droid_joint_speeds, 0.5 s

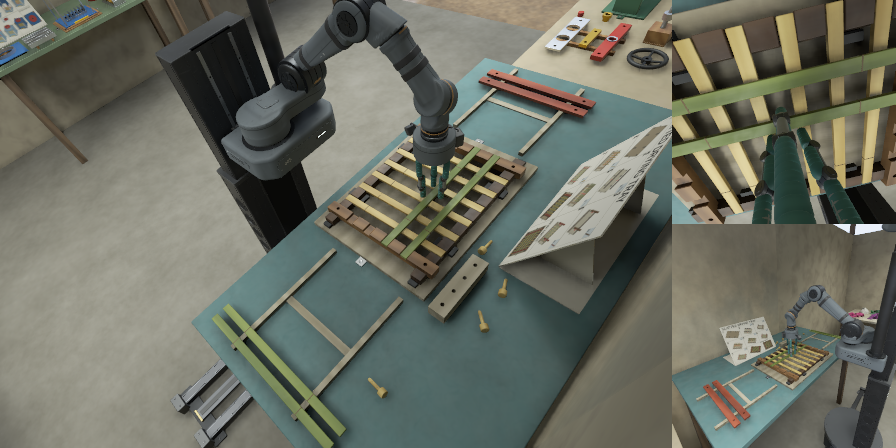R joints -85 78 44 96 -13 47 -35, 470 203 38, -1 -1 -100, 50 -86 1, 39. Torso joints 763. Base. Camera 897 -393 869, -53 33 -78, 70 69 -18

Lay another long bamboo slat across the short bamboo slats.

[0.01, 0.00, -0.06, 0.02, 0.00, 0.04, -0.03, 0.70, 0.000, 0.000, 0.000, 0.000]
